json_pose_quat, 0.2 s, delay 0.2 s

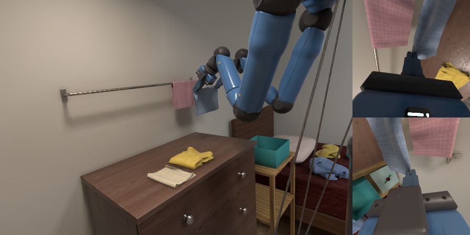R 567 -229 507, 74 0 -67, 67 0 74, 2. L 568 -28 509, 74 0 -67, -67 0 -74, 2. Base. Camera -109 801 558, 71 -69 -18, -71 -70 -10
{"right": {"position": [0.567, -0.229, 0.507], "rotation": [0.287, 0.646, 0.646, 0.288], "gripper": 0.002}, "left": {"position": [0.568, -0.028, 0.509], "rotation": [0.289, -0.647, 0.645, -0.287], "gripper": 0.002}, "base": [0.000, 0.000, 0.000]}

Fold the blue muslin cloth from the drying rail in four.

{"right": {"position": [0.567, -0.227, 0.507], "rotation": [0.287, 0.646, 0.646, 0.287], "gripper": 0.000}, "left": {"position": [0.568, -0.026, 0.509], "rotation": [0.288, -0.647, 0.644, -0.288], "gripper": 0.000}}
